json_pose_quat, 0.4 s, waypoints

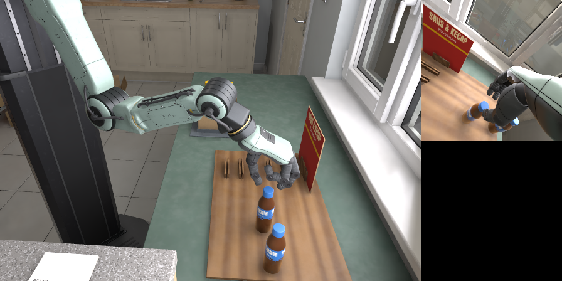R 637 243 968, 4 3 -100, 78 63 5, 35, tips 19 29 148, 31 83 150, 8 83 150, -14 48 80. Base. Camera 944 -266 1467, -59 58 -55, 70 72 1
{"arm": {"position": [0.637, 0.243, 0.968], "rotation": [0.011, 0.430, 0.902, 0.025], "gripper": 0.035, "thumb": [0.019, 0.029, 0.148], "index": [0.031, 0.083, 0.150], "middle": [0.008, 0.083, 0.150], "ring": [-0.014, 0.048, 0.080]}, "base": [0.000, 0.000, 0.000]}

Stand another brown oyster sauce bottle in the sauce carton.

{"arm": {"position": [0.637, 0.243, 0.952], "rotation": [0.012, 0.434, 0.900, 0.025], "gripper": 0.028, "thumb": [0.019, 0.033, 0.149], "index": [0.031, 0.078, 0.150], "middle": [0.008, 0.078, 0.150]}}
